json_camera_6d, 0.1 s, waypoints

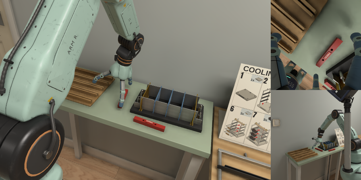R -90 2 881, -30 76 58, 93 35 1, 142, tips 0 -99 136, 86 49 136, -86 50 136. Base. Camera 528, 8 -82 -57
{"arm": {"position": [-0.090, 0.002, 0.881], "rotation": [0.197, -0.546, 0.815, 0.935, 0.355, 0.012], "gripper": 0.142, "thumb": [0.000, -0.099, 0.136], "index": [0.086, 0.049, 0.136], "middle": [-0.086, 0.050, 0.136]}, "base": [0.000, 0.000, 0.000]}

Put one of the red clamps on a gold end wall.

{"arm": {"position": [-0.092, 0.013, 0.889], "rotation": [0.196, -0.547, 0.814, 0.935, 0.354, 0.012], "gripper": 0.142, "thumb": [0.000, -0.088, 0.144], "index": [0.075, 0.043, 0.144], "middle": [-0.075, 0.044, 0.145]}, "base": [0.000, 0.000, 0.000]}
